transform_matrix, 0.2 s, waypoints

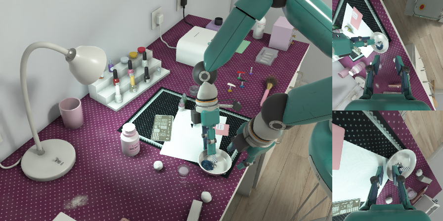R 468 -253 35, -1 38 -93, 0 93 38, 23. L 453 -114 146, 7 -37 -93, -16 91 -38, 40. Camera 780 390 777, -20 -74 -65, -97 25 1
right matrix: -1.000 -0.003 -0.006 0.468 -0.005 0.926 0.378 -0.253 0.005 0.378 -0.926 0.035; gripper: 0.023
left matrix: -0.985 -0.162 0.066 0.453 -0.175 0.912 -0.372 -0.114 0.001 -0.378 -0.926 0.146; gripper: 0.040

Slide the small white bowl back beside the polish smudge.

right matrix: -1.000 -0.002 -0.005 0.468 -0.004 0.926 0.377 -0.253 0.004 0.377 -0.926 0.033; gripper: 0.000
left matrix: -0.985 -0.162 0.065 0.453 -0.175 0.912 -0.372 -0.114 0.001 -0.378 -0.926 0.146
